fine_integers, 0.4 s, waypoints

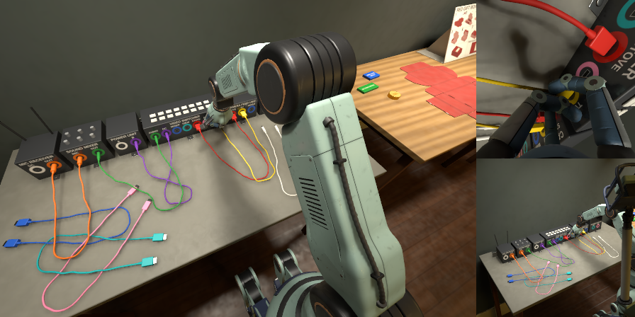R 632 10 40, 38 0 -92, 92 -4 38, 17, tips 0 29 101, 8 -7 125, -9 -7 126. Base. Camera 47 180 589, 56 -25 -79, -41 -91 0
63180,1044,3972,20483,19686,4124,1722,0,2856,10111,751,-719,12528,-862,-663,12551,0,0,0

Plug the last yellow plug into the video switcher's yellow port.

63174,1033,4024,20418,19629,4222,1371,0,2857,10210,-824,-191,11754,780,-231,11666,12,-2,-4
